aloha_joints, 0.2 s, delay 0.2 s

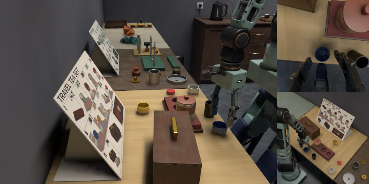R joints -41 21 -15 140 16 20 -9, 304 137 73, 0 0 -100, 34 -94 0, 72. Torso joints 391. Base. Camera 659 846 518, -7 -90 -43, -100 8 0
[-0.711, 0.368, -0.268, 2.447, 0.284, 0.353, -0.157, 0.52, 0.391, 0.000, 0.000, 0.000]

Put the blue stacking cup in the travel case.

[-0.687, 0.400, -0.241, 2.441, 0.305, 0.324, -0.175, 0.52, 0.391, 0.000, 0.000, 0.000]
